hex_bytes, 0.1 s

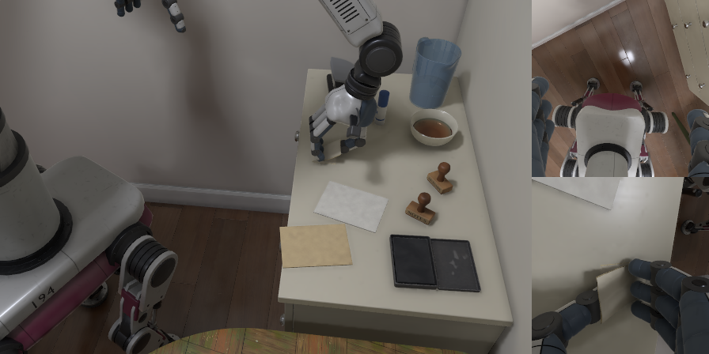R 109 675 730, -30 95 -1, -95 -30 2, 11, tips 0 -13 142, 23 16 146, 0 16 145, -23 16 145. L -246 500 959, 0 100 0, 81 0 -59, 126, tips 0 76 145, 23 -74 147, 0 -74 147, -23 -74 147. Camera 694, -2 72 70, 100 3 0

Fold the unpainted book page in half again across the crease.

8007F87EC7E7801800E078007EC80580081080C80081880F80081380F800800800800800800000800800800800800800800800800800800800
